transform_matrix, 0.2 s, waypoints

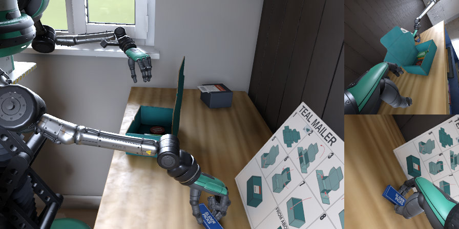R 636 -341 857, 10 -23 -97, 92 39 0, 30, tips 15 23 124, 24 68 125, 7 68 125, -10 40 60, -21 39 54. L 418 305 985, 23 -26 -94, -60 73 -34, 71, tips 15 -4 125, 24 -89 125, 6 -89 125, -10 -40 66, -21 -40 59. Base. Camera 505 -940 1419, 4 90 -43, 100 -2 5
right matrix: -0.377 0.921 0.099 0.636 0.893 0.389 -0.225 -0.341 -0.246 0.003 -0.969 0.857; gripper: 0.030; thumb: 0.015 0.023 0.124; index: 0.024 0.068 0.125; middle: 0.007 0.068 0.125; ring: -0.010 0.040 0.060; little: -0.021 0.039 0.054
left matrix: -0.770 -0.595 0.230 0.418 -0.638 0.726 -0.257 0.305 -0.014 -0.344 -0.939 0.985; gripper: 0.071; thumb: 0.015 -0.004 0.125; index: 0.024 -0.089 0.125; middle: 0.006 -0.089 0.125; ring: -0.010 -0.040 0.066; little: -0.021 -0.040 0.059
base: 0.000 0.000 0.000

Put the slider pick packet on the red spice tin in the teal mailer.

right matrix: -0.381 0.919 0.096 0.634 0.891 0.393 -0.226 -0.340 -0.245 0.000 -0.969 0.883; gripper: 0.015; thumb: 0.016 0.034 0.122; index: 0.023 0.060 0.124; middle: 0.006 0.064 0.124; ring: -0.010 0.040 0.058; little: -0.021 0.040 0.052
left matrix: -0.770 -0.595 0.229 0.418 -0.638 0.726 -0.257 0.305 -0.014 -0.344 -0.939 0.985; index: 0.024 -0.090 0.125; middle: 0.006 -0.090 0.125
